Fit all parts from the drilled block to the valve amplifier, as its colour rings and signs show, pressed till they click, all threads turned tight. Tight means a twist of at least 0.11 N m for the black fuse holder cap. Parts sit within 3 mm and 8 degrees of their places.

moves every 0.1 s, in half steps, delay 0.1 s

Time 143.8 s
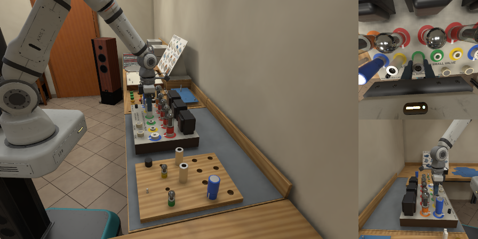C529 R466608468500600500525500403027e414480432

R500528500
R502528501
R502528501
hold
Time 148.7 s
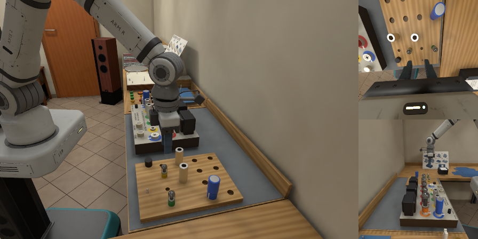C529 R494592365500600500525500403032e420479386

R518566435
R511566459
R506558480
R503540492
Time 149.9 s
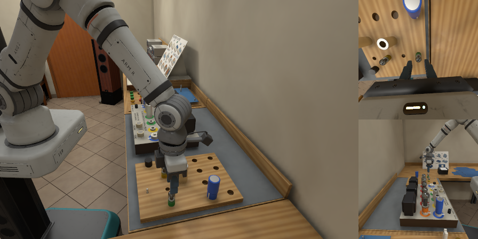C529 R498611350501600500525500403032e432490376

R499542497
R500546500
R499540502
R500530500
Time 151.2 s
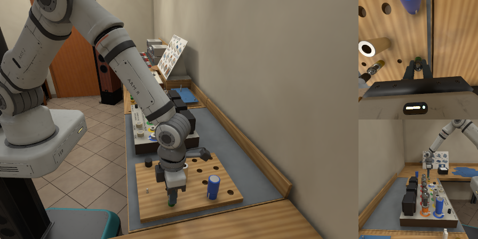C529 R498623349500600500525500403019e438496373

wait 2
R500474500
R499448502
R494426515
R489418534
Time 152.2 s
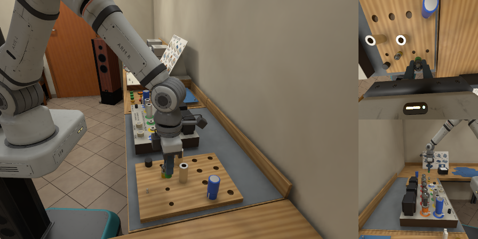C529 R494603362501600500525499403019e426483383

R470482608
R471486611
R471492611
R471494611
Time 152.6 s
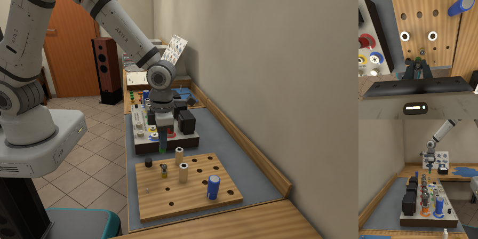C529 R488598385500600499525499403019e419477394

R471496611
R471498611
R471500611
R471500611
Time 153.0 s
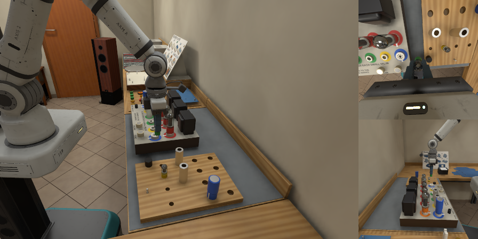C529 R482598409500600499525499403019e414474404

R471502611
R472504609
R473506607
R473508603
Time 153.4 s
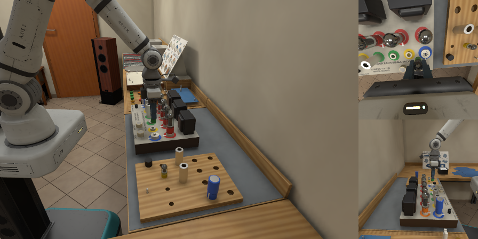C529 R475598432500600499525499403019e411474413

R476510588
R483514568
R490516539
R498518518
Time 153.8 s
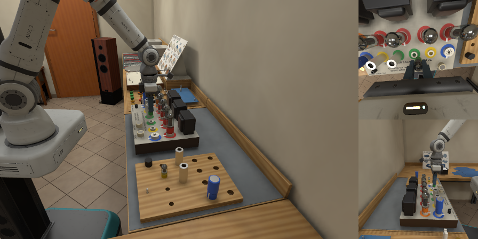C529 R470600451500600500525500403019e411475422

R499512504
hold
hold
hold
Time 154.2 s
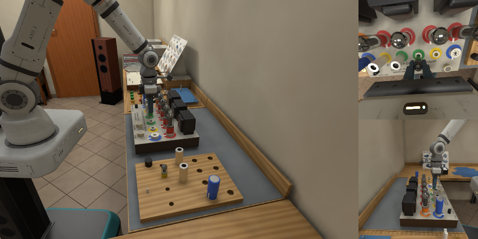C529 R470603453500600500525500403019e412476423

hold
R501508498
R501516498
R503522499
R500522500
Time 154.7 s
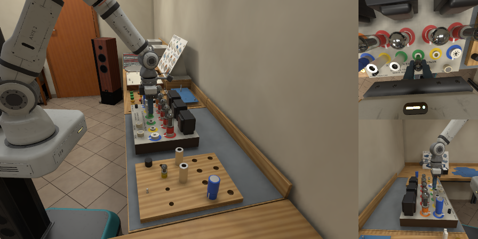C529 R470604453500600500525500403019e413477424

R500520500
R500516500
R500514500
R500516500
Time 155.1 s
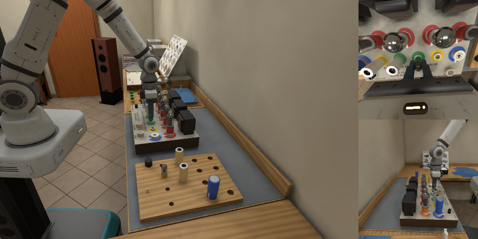C529 R470608453500600500525500403019e416479425

R500520500
R500522500
hold
hold
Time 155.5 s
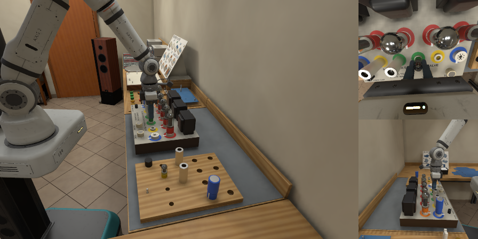C529 R470610453500600500525500403019e417479426

R500506500
R500498500
R500496500
hold
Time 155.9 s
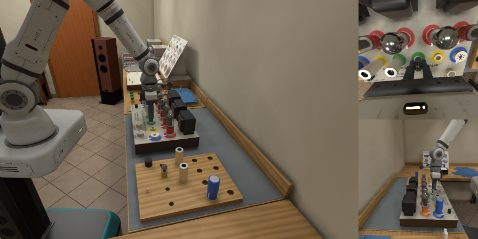C529 R470610453500600500525500403019e417479425

hold
R500500500
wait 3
R500500500500500500512
hold
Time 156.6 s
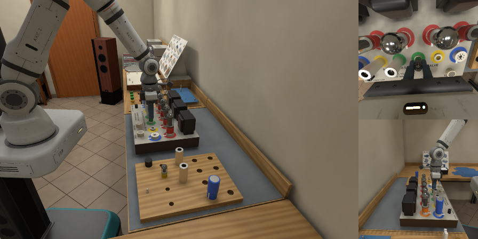C529 R470610453500600500525500403019e417479425

hold
hold
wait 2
R498476499
R500450500
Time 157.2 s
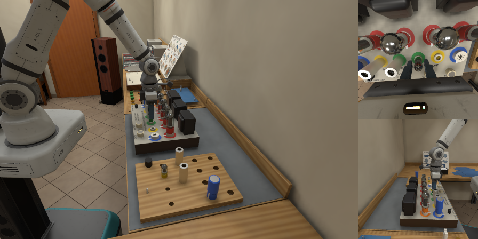C529 R470610453500600500525500403031e417479426

R502426497
R507418486
R518426459
R528442434
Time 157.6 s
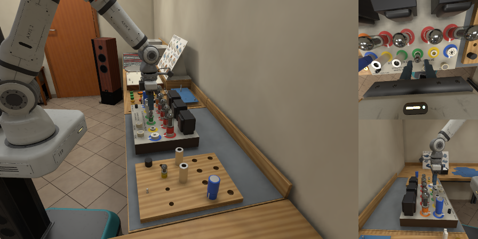C529 R471596452500600500525500403031e409474421

R537468417
R543488408500500500509
R546498403
R545500402
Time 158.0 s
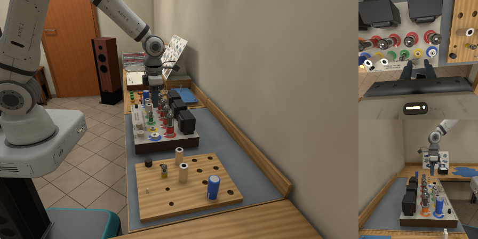C529 R478588436500600501525501403031e407472413

R544502404
R544502404
R545500405
R544500404
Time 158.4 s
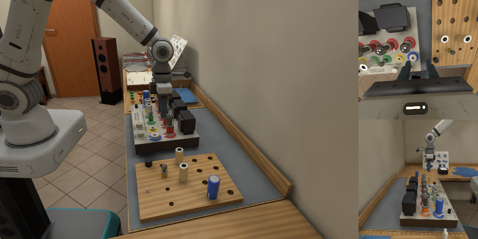C529 R488588415500600501525501403040e413474406

R544504404
R545510405
R544518407
R542528410
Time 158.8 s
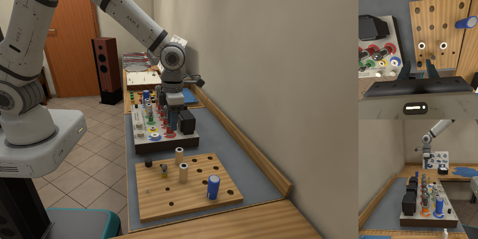C529 R497589394500600501525501403040e420478398

R538542419
R532554432
R520558456
R511554476
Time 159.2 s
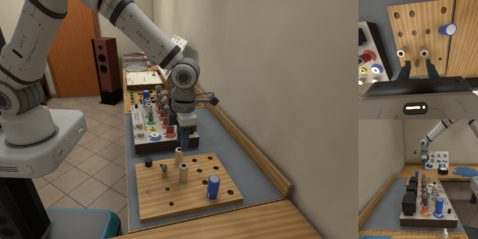C529 R505598377500600501525501403040e430485390

R504540491
R502524497
R500510500
hold
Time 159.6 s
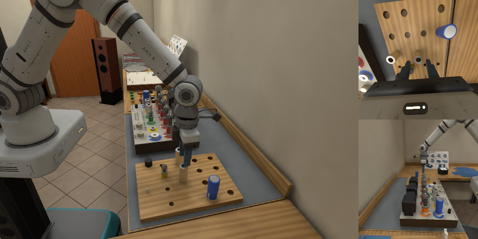C529 R507607374500600500525500403040e435490388

hold
R500500500
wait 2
R498514499
R497528498
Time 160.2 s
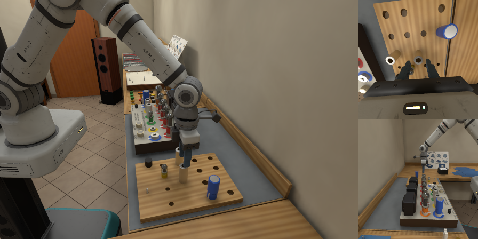C529 R507607374500600500525500403040e435490388

R497542498
R498544499
R499538502
R500528500
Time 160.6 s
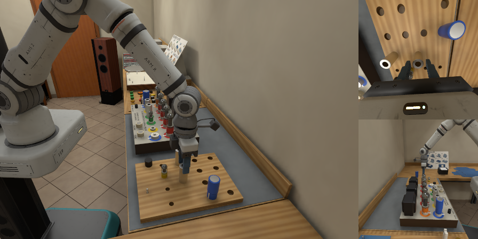C529 R507615373500600500525500403040e439493387

R500516500
hold
R500498500
R499498502500500500460
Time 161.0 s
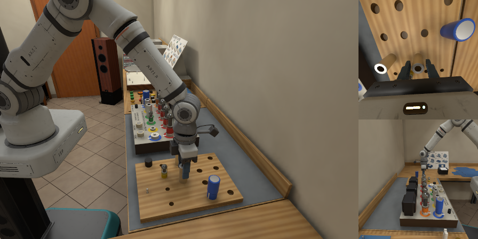C529 R507619373500600500525500403040e441495386

hold
R500500500
hold
hold
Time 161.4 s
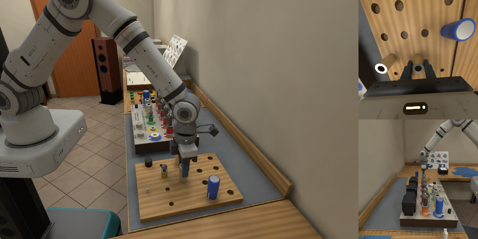C529 R507619373500600500525500403028e441495386

hold
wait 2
R499476502
R498448503
R492422512
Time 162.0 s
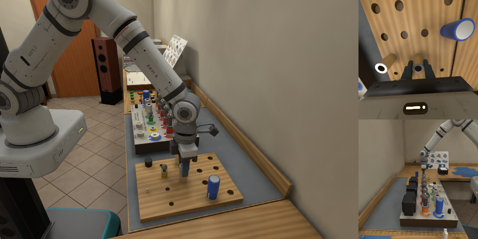C529 R507618373500600500525500403027e440494387

R490412522
R483408539
R474412555
R465424573
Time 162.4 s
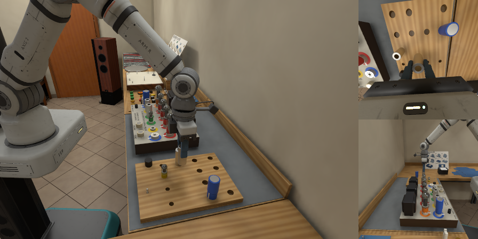C529 R505600378500600500525500403027e430485390

R460440584
R457456592
R456468596
R454478599
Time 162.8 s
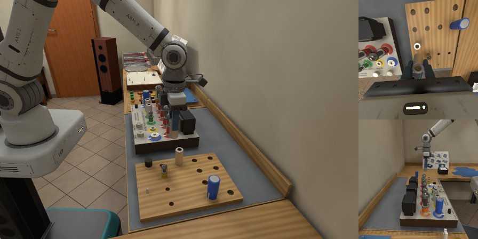C529 R496586395500600500525500403027e418476399

R453486601
R453494601
R453498601
R453500601
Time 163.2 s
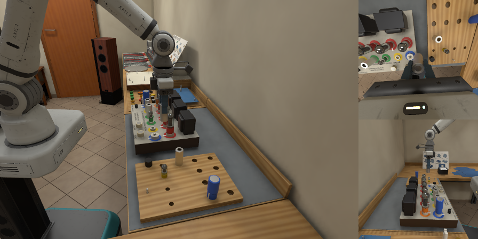C529 R486583417500600500525500403027e409472406

R455500602
R456502601
R456504596
R462504581500500500500
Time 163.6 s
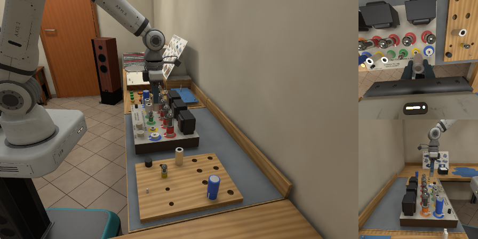C529 R476583438500600500525500403027e404471413

R471506565
R483512539
R492514519
hold
